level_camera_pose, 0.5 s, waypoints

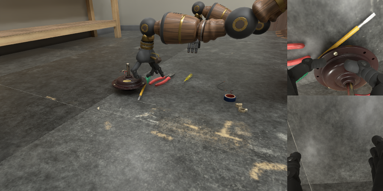R 324 253 1215, 0 100 0, -50 0 -86, 126, tips 0 -75 145, 23 74 147, 0 74 147, -23 74 147. L -16 303 839, -14 99 8, -83 -7 -55, 29, tips 0 24 129, 23 -97 134, 0 -22 131, -23 -96 135. Camera 374, -2 43 90, 100 6 0
R581563554500600500450500414126t500500500i500500500m500500500r500500500 L496576460486599508417493445029t500500500i500500500m500500500r500500500

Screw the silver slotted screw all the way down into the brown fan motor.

L503564456486599508417493445030t500501500i500495496r500495496
